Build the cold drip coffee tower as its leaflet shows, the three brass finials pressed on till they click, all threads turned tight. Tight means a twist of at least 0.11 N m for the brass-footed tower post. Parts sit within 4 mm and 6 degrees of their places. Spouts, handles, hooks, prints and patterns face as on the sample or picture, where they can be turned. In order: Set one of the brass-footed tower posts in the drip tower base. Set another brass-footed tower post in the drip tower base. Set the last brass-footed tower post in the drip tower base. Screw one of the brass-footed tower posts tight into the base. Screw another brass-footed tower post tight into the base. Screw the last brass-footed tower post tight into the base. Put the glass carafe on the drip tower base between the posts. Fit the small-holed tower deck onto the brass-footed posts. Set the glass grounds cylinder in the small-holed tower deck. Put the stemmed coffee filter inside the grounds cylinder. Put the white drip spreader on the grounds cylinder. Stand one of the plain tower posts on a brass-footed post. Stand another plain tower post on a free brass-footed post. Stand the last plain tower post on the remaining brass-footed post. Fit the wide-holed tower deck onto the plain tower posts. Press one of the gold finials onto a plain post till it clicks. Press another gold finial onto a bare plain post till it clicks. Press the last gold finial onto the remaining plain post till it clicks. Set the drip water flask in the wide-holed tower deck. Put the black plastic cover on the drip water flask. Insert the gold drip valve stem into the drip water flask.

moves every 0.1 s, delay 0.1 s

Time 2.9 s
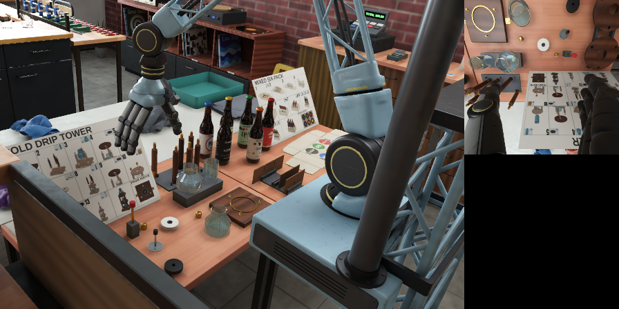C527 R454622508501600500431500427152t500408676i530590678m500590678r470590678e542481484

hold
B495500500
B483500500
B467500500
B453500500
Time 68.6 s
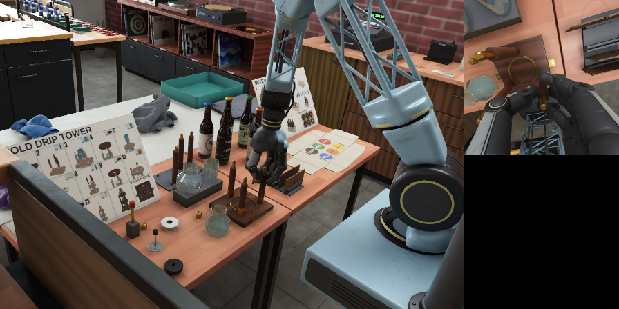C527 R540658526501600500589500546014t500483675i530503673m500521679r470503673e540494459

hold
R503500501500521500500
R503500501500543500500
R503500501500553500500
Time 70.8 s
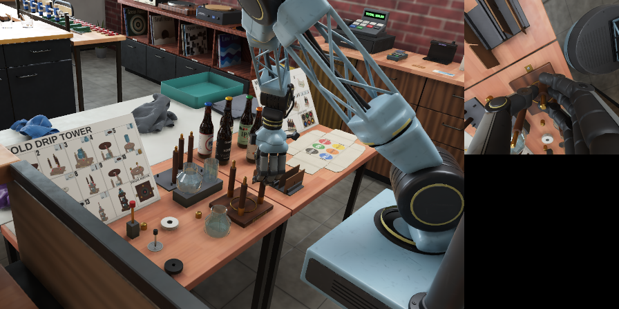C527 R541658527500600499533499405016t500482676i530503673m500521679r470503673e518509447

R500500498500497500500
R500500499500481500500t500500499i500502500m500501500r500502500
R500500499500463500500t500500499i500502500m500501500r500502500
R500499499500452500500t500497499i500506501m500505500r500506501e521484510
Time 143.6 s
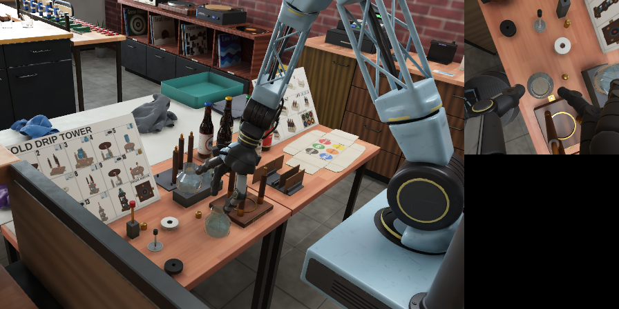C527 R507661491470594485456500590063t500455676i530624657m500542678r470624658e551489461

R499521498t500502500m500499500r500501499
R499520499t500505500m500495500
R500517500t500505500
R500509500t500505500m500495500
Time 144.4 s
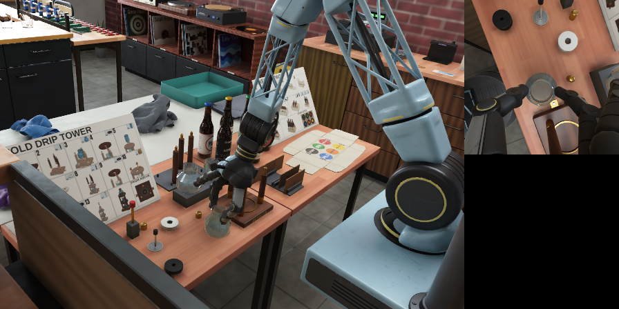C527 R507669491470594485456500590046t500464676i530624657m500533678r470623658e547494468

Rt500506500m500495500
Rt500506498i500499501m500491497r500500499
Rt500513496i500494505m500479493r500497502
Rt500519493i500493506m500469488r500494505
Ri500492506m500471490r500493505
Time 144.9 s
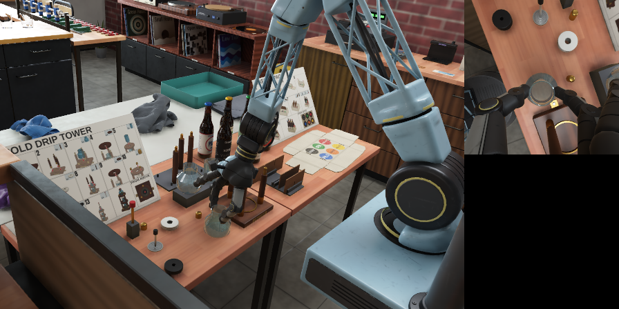C527 R507669491470594485456500590041t500467676i530621660m500531678r470618663e547494468

Rt500520494i500492506m500470490r500495504
R500499500t500519494i500492506r500496503
R500496500i500492505r500499501
R500492500i500492505m500469489
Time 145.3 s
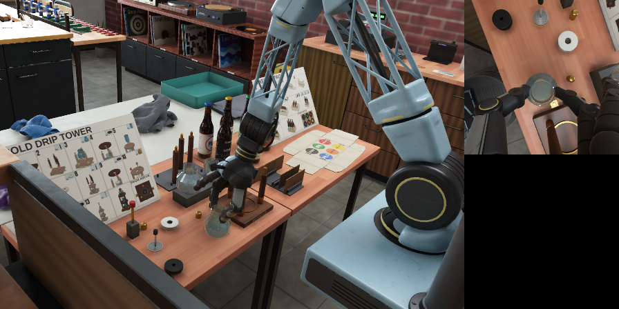C527 R507669491470594485456500590040t500468675i530612667m500531678r470609669e547494468

R500486500i500492505r500499501
R500483500i500492505
R501486500i500492504
hold
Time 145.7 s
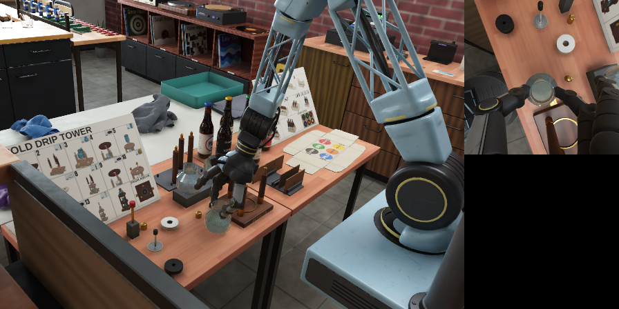C527 R507663491470594485456500590040t500468675i530601674m500531678r470607671e550490464

R500499500
Ri500496501
R500498500
R500492500
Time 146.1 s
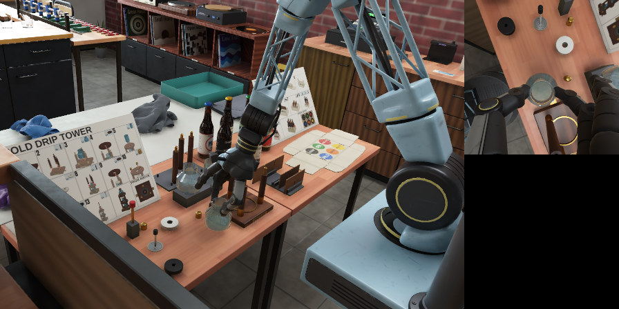C527 R507662491470594485456500590040t500468675i530595676m500531678r470606671e550490463

R500482500
R500469500
R501459500e519479468
R501451500e525476463
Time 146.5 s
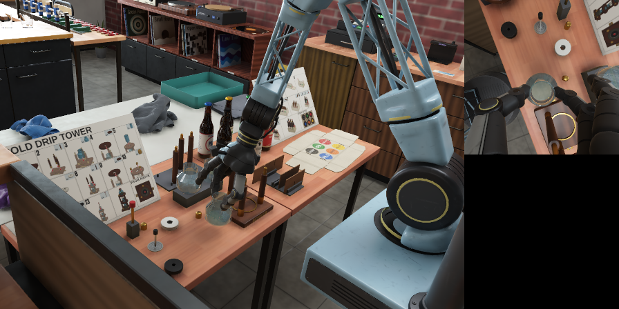C527 R507654491470594485456500590040t500468675i530594676m500531678r470606671e556484455

R501448500e530477464
R503451505500501500500e531480470
R508457512500503500500e528485478
R514465521499503500500
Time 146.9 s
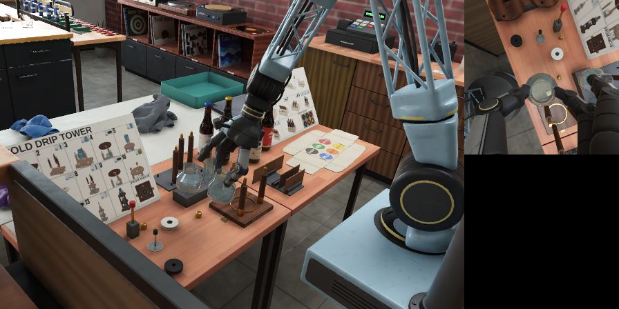C527 R508633492469594486457500590040t500468675i530594676m500531678r470606671e569475442

R521473529499503500500
R526482537500503500500
R529490541500503500500
R529500541500503500500
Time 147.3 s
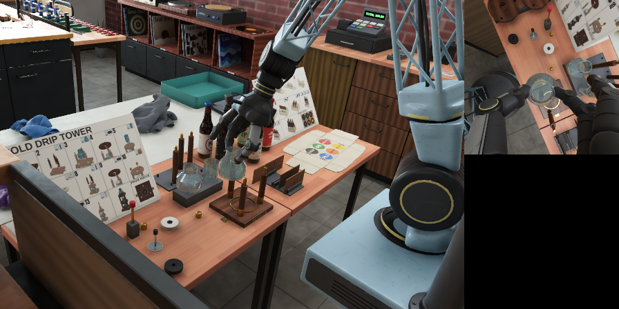C527 R518623507468594487462500592040t500468675i530594676m500531678r470606671e574474444

R527508538500503500500
R521518529500503500500
R515526520500503500500
R508538511501503499500
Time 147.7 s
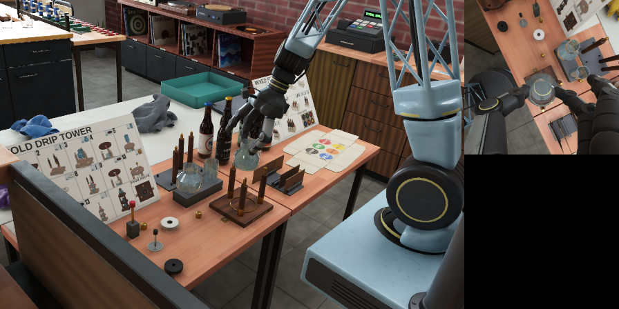C527 R526628519468594487465500594040t500468675i530594676m500531678r470606671e569478454

R504546506e477519529
R501549501e477521531
R500546500500501500500e481522531
R501537500e487518526
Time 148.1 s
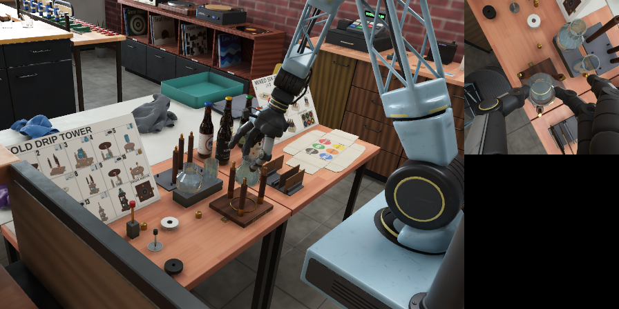C527 R527647522468594488467500594040t500468675i530594676m500531678r470606671e560487467

R501527500
R500514499
hold
hold
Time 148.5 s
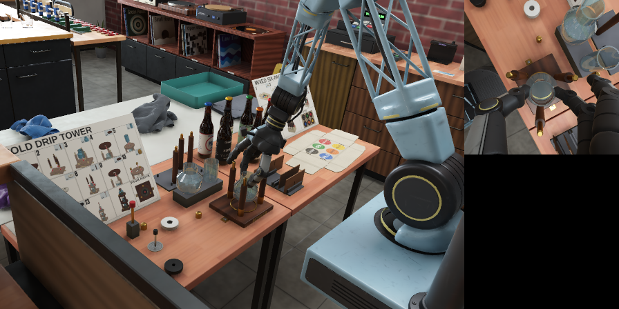C527 R528656522468594489468500595040t500468675i530594676m500531678r470606671e557491472

hold
R500506500
R500511499500500501500
R500515499
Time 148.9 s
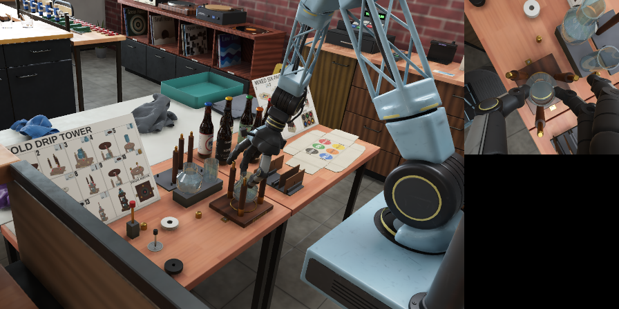C527 R528658521468594489468500595040t500468675i530594676m500531678r470606671e557492474

R500513500
R500510500
R500507500
R500504500
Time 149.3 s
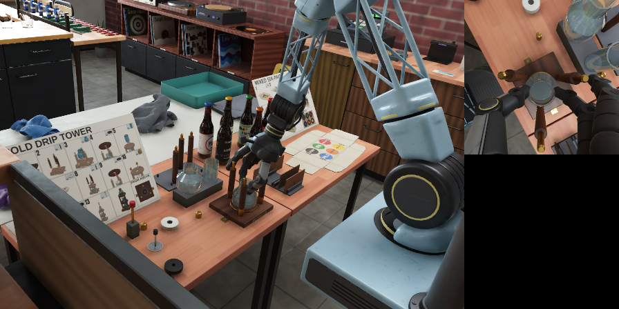C527 R527663521467594489468500595040t500468675i530594676m500531678r470606671e556494478

R500502500t500514496m500476493r500501499
R500502500t500505499m500492498
R500502500t500499500m500500501r500501500
Rm500501500
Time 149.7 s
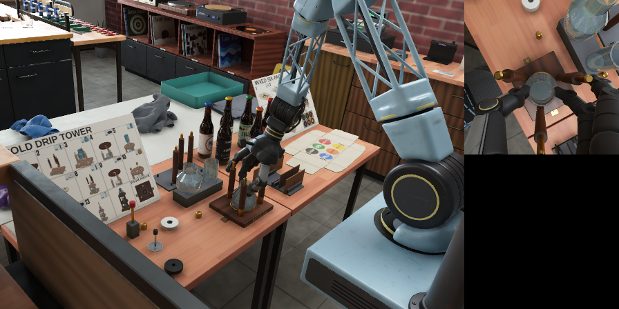C527 R527664521467594489468500595042t500467676i530594676m500532678r470604673e556495479

Rt500499500
Rm500500499
Rt500497500i500504498m500502500r500502499
Rt500492500i500512494m500506500r500508495
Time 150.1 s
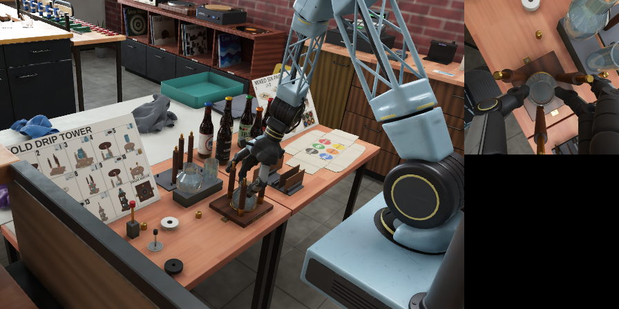C527 R527664521467594489468500595047t500464676i530596675m500535678r470608670e556495479

Rt500492500i500516491m500507500r500512491
Rt500495500i500520488m500504500r500512491
R500498500
R500491500i500510493r500509493
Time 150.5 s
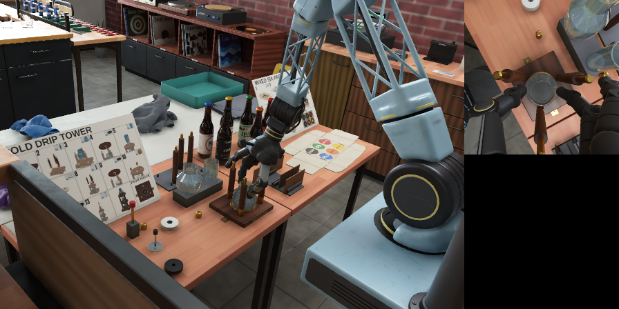C527 R527664521467594489468500595058t500459676i530617663m500540678r470619662e556495479

R500483499i500508494r500505496
R500474499i500507495r500505496
R500469500
R500467500e508483474
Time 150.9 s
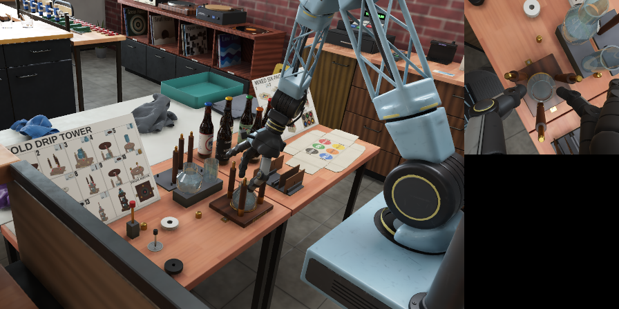C527 R527655521467594489468500595058t500459676i530625657m500540678r470623658e559489472

R500468500r500502498e508484475
R500472500i500501499e509486479
R500477500e508489484
R500487500i500502498
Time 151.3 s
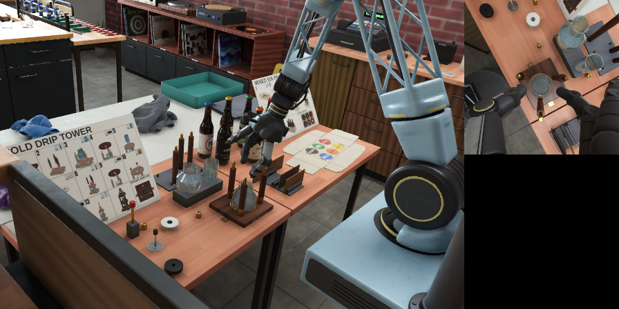C527 R528643521467594489468500595058t500458676i530623659m500540678r470623659e563483463

hold
R500500501
hold
hold
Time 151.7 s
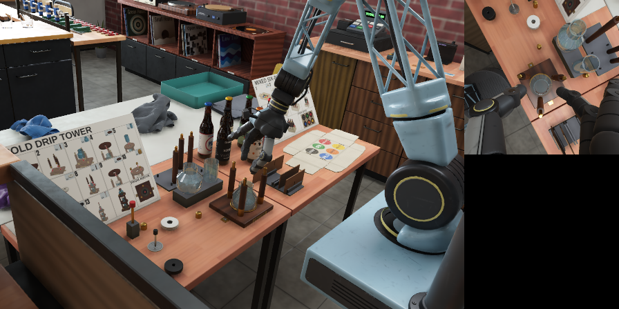C527 R527642521467594489468500595058t500458676i530623659m500540678r470623659e563483462

hold
Rt500496501m500504501
Rt500476503i500501499m500524502r500501499
Rt500449496i500500499m500544497r500500499
Rt500434484i500498500m500558488r500498500
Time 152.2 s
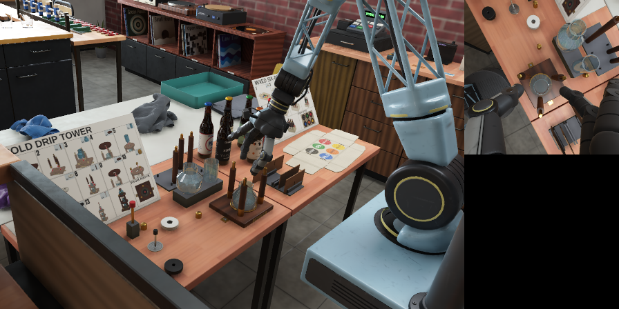C527 R527642521467594489468500595101t500438679i530621660m500562680r470621660e563483462

Rt500443478i500501498m500551485r500501498
Ri500503496m500537483r500503496
Rt500483488i500503496m500520489r500503496
Rt500493495i500503496r500503496
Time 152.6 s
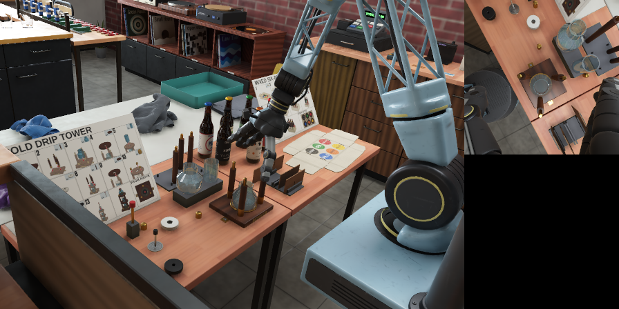C527 R527642521467594489468500595152t500384659i530617664m500615663r470617664e563483462

Ri500503496r500503496
Rt500497498i500505495r500505495
Rt500499499i500505495r500505495
Ri500505495r500505495
Ri500505495r500505495
R497501496501496499500t500506505i500477512m500496502r500477512
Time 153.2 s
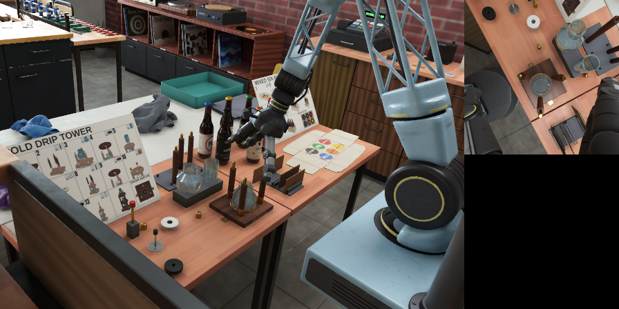C527 R527642521467594489468500595152t500381656i530615665m500619660r470615665e563483462

R491502490501488498500t500509508m500492504
R483503481501482497500t500512510m500489507
R476505472501480497500t500512510m500489507
R471506465502481496500t500512509i500498501m500490507r500498501
